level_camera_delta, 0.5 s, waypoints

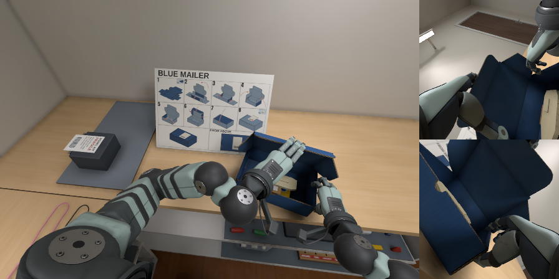R 313 536 266, 13 86 49, 16 -50 85, 54, tips 11 10 104, 19 71 106, 4 81 104, -11 64 102. L 180 415 297, 29 71 64, -68 62 -38, 81, tips 13 31 88, 16 -116 84, 3 -111 91, -11 -111 88. Base. Head 28 47. Camera 1415, 0 73 68, 100 0 0

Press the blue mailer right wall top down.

R501510498497500501485t502500500i498496500m500488501r500500500 L500539497468500516500t500500500i504513511r500500500
